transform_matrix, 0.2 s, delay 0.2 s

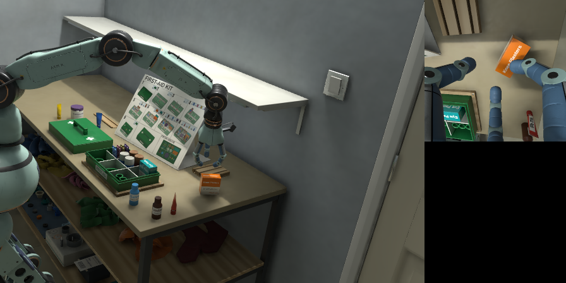R 563 -337 121, 13 14 -98, -54 -82 -19, 48, tips 0 -38 147, 26 16 147, -24 15 147. Base. Camera -406 -1406 779, 63 68 -38, 77 -63 14
matrix: 0.832 -0.540 0.127 0.563 -0.554 -0.820 0.141 -0.337 0.028 -0.187 -0.982 0.121; gripper: 0.048; thumb: 0.000 -0.038 0.147; index: 0.026 0.016 0.147; middle: -0.024 0.015 0.147
base: 0.000 0.000 0.000

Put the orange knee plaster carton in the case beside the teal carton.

matrix: 0.872 -0.469 0.142 0.576 -0.487 -0.861 0.144 -0.348 0.055 -0.194 -0.979 0.107; thumb: 0.000 -0.037 0.147; middle: -0.024 0.015 0.146
